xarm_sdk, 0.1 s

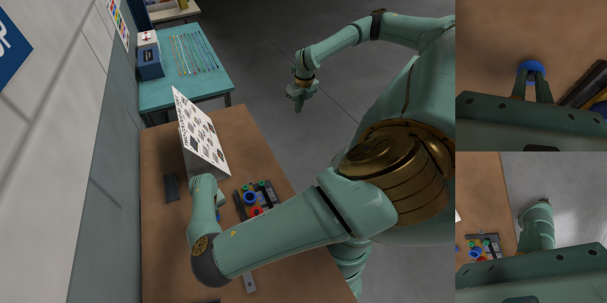R 376 -156 233, 0 0 -100, -35 -94 0, 0. L 395 345 27, 0 0 -100, -25 -97 0, 16. Base. Camera 56 500 806, 51 -41 -76, -71 -70 -10
right.set_servo_cartesian([375.6, -156.2, 232.9, -180.0, -0.2, -20.4])
right.set_gripper_position(0)
left.set_servo_cartesian([395.2, 344.9, 27.0, -179.7, 0.1, -14.5])
left.set_gripper_position(127)
base.move(0.0, 0.0, 0.0)

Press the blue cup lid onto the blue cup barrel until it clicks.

right.set_servo_cartesian([375.5, -156.3, 233.0, -180.0, -0.2, -20.4])
left.set_servo_cartesian([391.7, 337.4, 51.1, -179.7, 0.0, -14.5])
left.set_gripper_position(4)
